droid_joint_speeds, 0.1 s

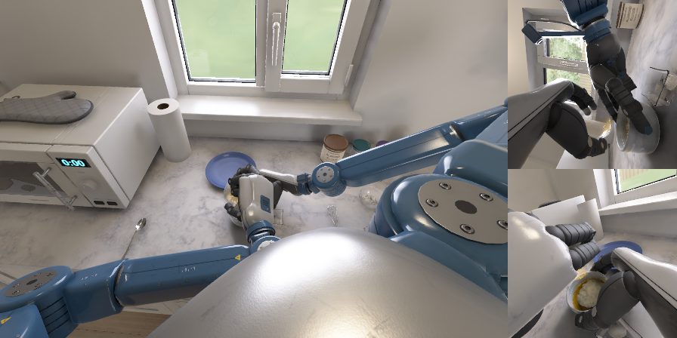R joints 83 99 -130 133 129 9 -6, 453 -318 951, 14 76 -63, 98 -18 0, 100, tips 22 5 177, 33 128 178, 8 125 178, -14 61 80, -31 59 72. L joints 56 -6 -106 116 -28 -100 41, 474 -298 1029, 85 7 -53, -36 80 -48, 70, tips 21 -18 177, 34 -111 178, 9 -108 178, -15 -61 79, -31 -60 72. Torso joints 464. Camera 116 -58 1578, 52 -45 -72, -66 -75 0

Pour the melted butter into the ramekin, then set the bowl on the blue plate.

[0.00, 0.00, 0.00, 0.00, 0.00, 0.00, 0.00, 0.37, 0.000, 0.000, 0.000, 0.000, 0.000, 0.000, 0.000, 0.000, 0.000, 0.000, 0.000, 0.000, 0.000, 0.000, 0.000, 0.00, 0.00, 0.00, 0.00, 0.00, 0.00, 0.00, 0.59, 0.000, 0.000, 0.000, 0.000, 0.000, 0.000, 0.000, 0.000, 0.000, 0.000, 0.000, 0.000, 0.000, 0.000, 0.000, 0.000]
